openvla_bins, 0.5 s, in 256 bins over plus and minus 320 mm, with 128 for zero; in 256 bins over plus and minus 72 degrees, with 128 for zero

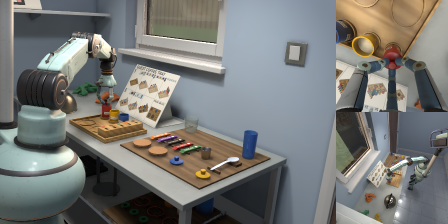R -323 -51 1776, -5 96 28, -59 -25 76, 15, tips 0 -15 146, 14 8 146, -13 8 146. Base. Camera 560, 5 -96 -28

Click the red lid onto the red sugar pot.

128 130 129 128 128 128 0 128 128 128 128 128 128 128 128 128 128 128 128
